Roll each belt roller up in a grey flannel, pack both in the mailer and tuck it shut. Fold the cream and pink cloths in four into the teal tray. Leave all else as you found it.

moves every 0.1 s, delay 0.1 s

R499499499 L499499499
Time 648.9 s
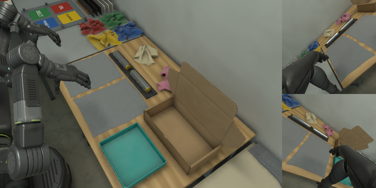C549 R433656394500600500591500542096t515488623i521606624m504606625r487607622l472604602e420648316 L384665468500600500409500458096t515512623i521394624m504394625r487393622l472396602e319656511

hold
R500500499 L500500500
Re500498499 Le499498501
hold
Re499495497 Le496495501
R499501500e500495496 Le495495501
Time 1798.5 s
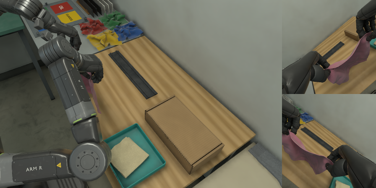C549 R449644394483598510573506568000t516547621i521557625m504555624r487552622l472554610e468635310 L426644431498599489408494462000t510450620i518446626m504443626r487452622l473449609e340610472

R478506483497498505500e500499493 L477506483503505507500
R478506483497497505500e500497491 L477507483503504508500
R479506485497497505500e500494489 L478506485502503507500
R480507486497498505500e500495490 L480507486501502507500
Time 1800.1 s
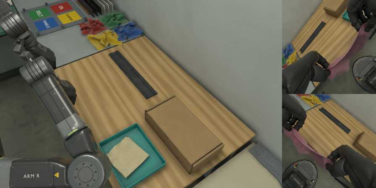C549 R424659375459590489562537569000t516547621i521557625m504555624r487552622l472554610e469638304 L399659414464592487413462470000t510450620i518446626m504443626r487452622l473449609e341610471

R500517500498499502500 L500517500499500503500
R500520500498499502500 L500520500499500503500
R500521499498499502500 L499521499499500503500
R499520499498499502500 L499520499
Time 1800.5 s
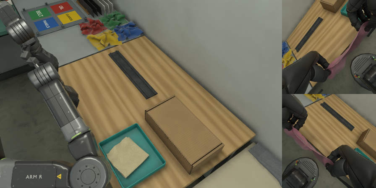C549 R424667376456589485560541568000t516547621i521557625m504555624r487552622l472554610e469643303 L399667414459590486415457470000t510450620i518446626m504443626r487452622l473449609e344614472

R499519499499500502500 L500519499499500502500e504506501
R499517500499500501500 L500517500
R500514500 L500513499500500501500
R499510499499500501500 L499509499500500501500
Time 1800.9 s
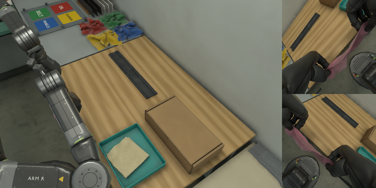C549 R424674376455588483559544568000t516547621i521557625m504555624r487552622l472554610e468648302 L399674414457589485416455471000t510450620i518446626m504443626r487452622l473449609e345616473

R499504499 L499504499
R499501499500500500500
hold
R499499499
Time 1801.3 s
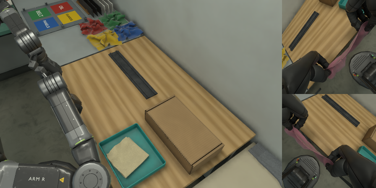C549 R424676375454587483559544568000t516547621i521557625m504555624r487552622l472554610e468648302 L399675414457589485416454471000t510450620i518446626m504443626r487452622l473449609e345617473

hold
hold
hold
hold
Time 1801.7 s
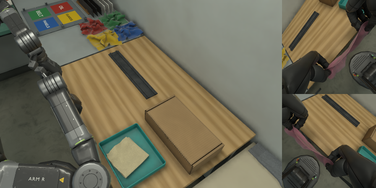C549 R424676375454587483559544568000t516547621i521557625m504555624r487552622l472554610e468648301 L399675414457589485416454471000t510450620i518446626m504443626r487452622l473449609e345617473

hold
hold
hold
hold
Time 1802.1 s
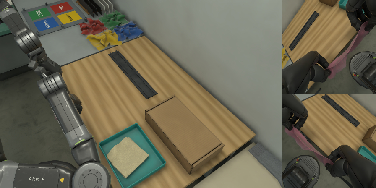C549 R424676375454587483559544568000t516547621i521557625m504555624r487552622l472554610e468648301 L399675414457589485416454471000t510450620i518446626m504443626r487452622l473449609e345617473

hold
hold
hold
hold
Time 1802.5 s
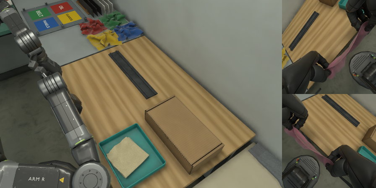C549 R424676375454587483559544568000t516547621i521557625m504555624r487552622l472554610e468648302 L399675414457589485416454471000t510450620i518446626m504443626r487452622l473449609e345617473

hold
hold
hold
hold
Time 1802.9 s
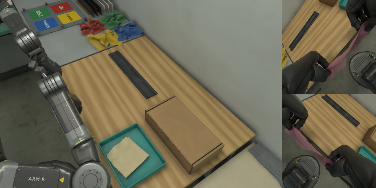C549 R424676375454587483559544568000t516547621i521557625m504555624r487552622l472554610e468648302 L399675414457589485416454471000t510450620i518446626m504443626r487452622l473449609e345617473

hold
hold
hold
R502502501 L502502502
R505505503501500499500 L505506504501500499500
